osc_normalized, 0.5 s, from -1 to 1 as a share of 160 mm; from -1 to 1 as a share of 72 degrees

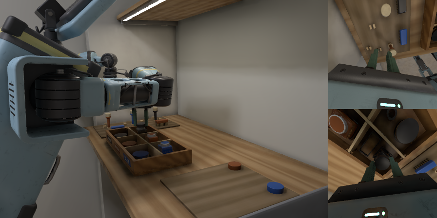R 505 107 76, -1 -1 -100, -67 74 0, 40. L 491 353 154, 0 0 -100, -64 -77 0, 24. Base. Camera -84 -843 358, 59 78 -19, 79 -61 -4

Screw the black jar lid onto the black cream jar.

[0.001, 0.000, -0.028, 0.000, 0.000, 0.000, 0.37, 0.000, 0.000, 0.000, 0.000, 0.000, 0.000, 0.56, 0.000, 0.000, 0.000]
